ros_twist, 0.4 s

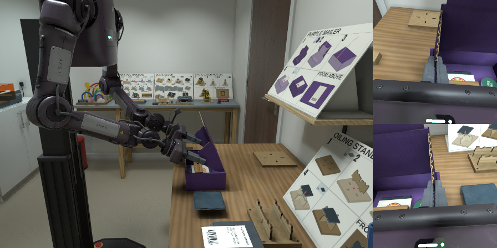R 466 -130 123, 91 -1 -41, -1 -100 0, 2. L 469 81 123, 91 -2 -42, -2 -100 0, 2. Base. Camera 381 -997 524, 3 96 -28, 100 -3 0

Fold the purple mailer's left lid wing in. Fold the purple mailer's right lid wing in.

right_twist: {linear: {x: -0.019, y: -0.005, z: -0.043}, angular: {x: -0.07, y: -0.50, z: 0.09}}
right_gripper: {position: 0.000}
left_twist: {linear: {x: -0.020, y: 0.008, z: -0.045}, angular: {x: 0.06, y: -0.51, z: -0.11}}
left_gripper: {position: 0.016}
cmd_vel: {linear: {x: 0.000, y: 0.000}, angular: {z: 0.000}}
